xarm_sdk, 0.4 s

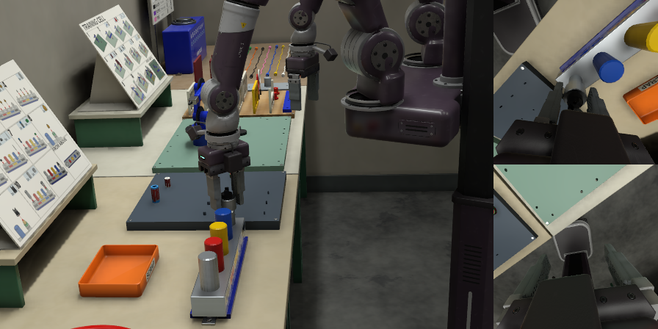R 352 -80 155, 0 0 -100, 0 -100 0, 94. L 285 429 81, 1 0 -100, 45 89 0, 43. Base. Camera -443 1526 648, 49 -80 -35, -86 -50 -6
right.set_servo_cartesian([351.6, -80.1, 155.1, 179.9, 0.1, 0.0])
right.set_gripper_position(850)
left.set_servo_cartesian([284.6, 429.0, 80.9, -179.9, 0.4, 153.0])
left.set_gripper_position(392)
base.move(0.0, 0.0, 0.0)

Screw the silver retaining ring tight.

right.set_servo_cartesian([351.6, -80.3, 155.1, 179.9, 0.2, 0.0])
left.set_servo_cartesian([284.9, 428.8, 80.8, -180.1, 0.3, 152.3])
left.set_gripper_position(0)
base.move(0.1, 0.0, 0.0)
